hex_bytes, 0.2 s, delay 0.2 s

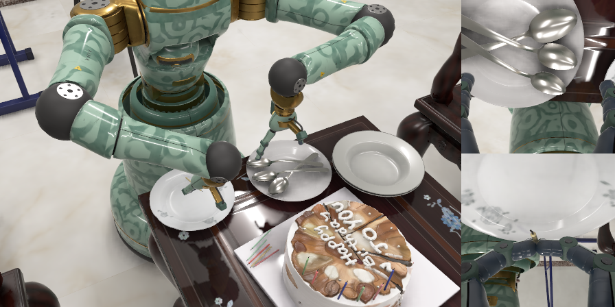R -69 665 586, -31 85 43, -81 1 -59, 0, tips 0 -6 85, 0 4 85. L 98 623 652, 0 100 0, -89 0 -45, 83, tips 0 50 96, 0 -49 97. Camera 728, 0 70 72, 100 0 0

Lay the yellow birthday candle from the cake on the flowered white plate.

8027FD807800800800FFF800800800800800800800800800800800800000800800800800800800
